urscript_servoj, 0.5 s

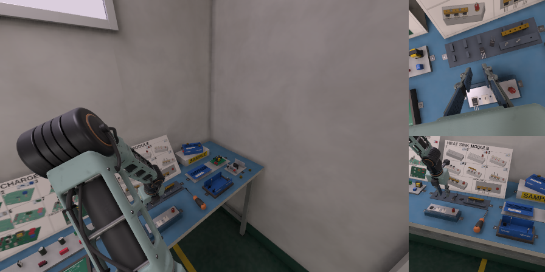R joints 1 35 -41 122 85 28 89, 473 -271 940, 41 -14 -90, -31 -95 0, 30. Torso joints 400. Base. Camera -33 56 1569, 46 -78 -42, -86 -50 0
servoj([0.0089, 0.6063, -0.7232, 2.1323, 1.4812, 0.4866, 1.5572])
rq_move(200)
set_torso([0.400])
set_base([0.000, 0.000, 0.0000])

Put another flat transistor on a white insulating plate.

servoj([0.1089, 0.8121, -0.6827, 1.8527, 1.4379, 0.5616, 1.6834])
